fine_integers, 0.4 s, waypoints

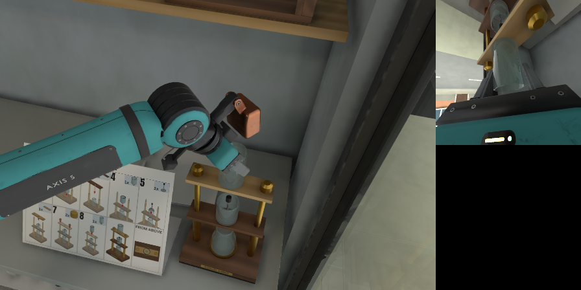R 593 -467 1166, 47 -36 -81, 61 80 0, 57. Camera 96 -566 1691, 70 19 -69, 31 -95 5
59309,-46708,116606,8081,23941,-2614,5732

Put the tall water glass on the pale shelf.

59204,-46671,116968,8094,23957,-2598,7632
